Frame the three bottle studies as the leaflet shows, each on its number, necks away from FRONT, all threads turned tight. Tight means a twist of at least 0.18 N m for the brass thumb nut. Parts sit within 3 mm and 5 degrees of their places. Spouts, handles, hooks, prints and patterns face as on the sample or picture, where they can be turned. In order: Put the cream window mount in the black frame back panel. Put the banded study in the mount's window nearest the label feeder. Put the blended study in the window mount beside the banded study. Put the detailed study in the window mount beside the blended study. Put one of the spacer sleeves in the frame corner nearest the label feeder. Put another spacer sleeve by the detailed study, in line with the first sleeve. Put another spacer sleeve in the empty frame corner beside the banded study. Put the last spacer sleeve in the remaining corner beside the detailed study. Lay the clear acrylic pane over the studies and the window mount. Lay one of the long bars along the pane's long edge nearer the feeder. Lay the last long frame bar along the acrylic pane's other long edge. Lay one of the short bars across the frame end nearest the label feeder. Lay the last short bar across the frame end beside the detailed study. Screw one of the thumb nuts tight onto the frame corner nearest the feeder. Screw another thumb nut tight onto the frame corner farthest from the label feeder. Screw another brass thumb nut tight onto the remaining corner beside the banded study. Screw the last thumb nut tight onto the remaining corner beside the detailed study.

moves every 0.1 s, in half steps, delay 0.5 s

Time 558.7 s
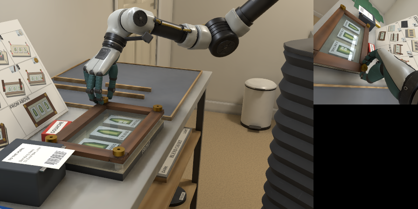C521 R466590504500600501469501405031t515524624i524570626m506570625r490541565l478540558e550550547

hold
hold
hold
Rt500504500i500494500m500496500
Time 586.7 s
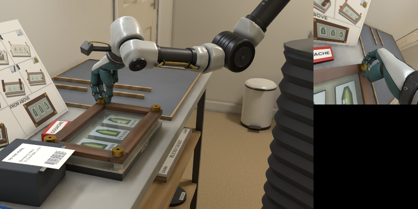C521 R466590504501600501425500566022t510529623i526568625m505563623r490543556l478542551e558558513

hold
Rl500500502
Rr500500501
hold
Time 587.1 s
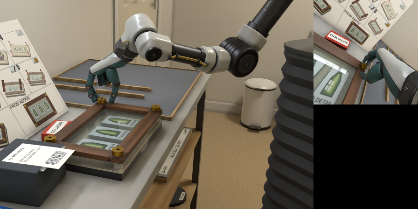C521 R466590504500600501402500521032t514524624i524571625m506570625r490541561l478539555e562563527

Rl500501501
R500496500
R495494497
R493494496t501500501
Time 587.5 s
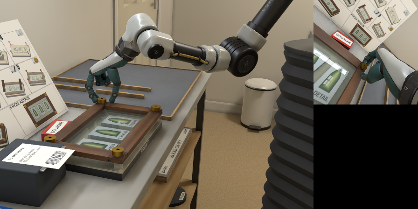C521 R466590504500600501402500518031t514524624i523570625m506570625r491540565l479538559e563563528

hold
hold
R503496499
hold
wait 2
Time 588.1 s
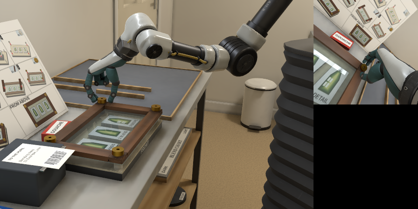C521 R464590504500600501402500518031t515524624i523570625m506569625r491540566l479539559e561562527

hold
R502496501500502500500t500506500i500490500m500495500
hold
R502496501500504500500t500506500i500495500m500495500
Rt500501499m500495500
R503496499500502500500t501518494i499492497m500493497r499500499l500500499
R503496499500506500500t503533487i498484494m499487493r500500497l500500497
R503494499500522500500t504537483i497481493m499485492r500500497l501500497
